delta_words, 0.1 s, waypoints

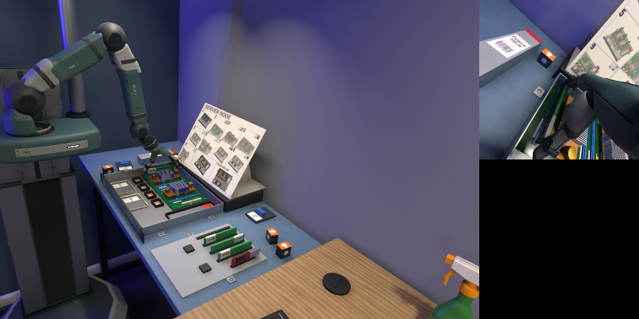R -300 666 1330, -9 100 0, 82 8 56, 96, tips 15 -27 114, 22 122 114, 4 114 118. Base. Camera 1548, 4 40 92, 100 -9 0

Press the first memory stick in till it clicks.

R right 1 up 13 tipaway 0t501500500i500500500m500502499 B500500500
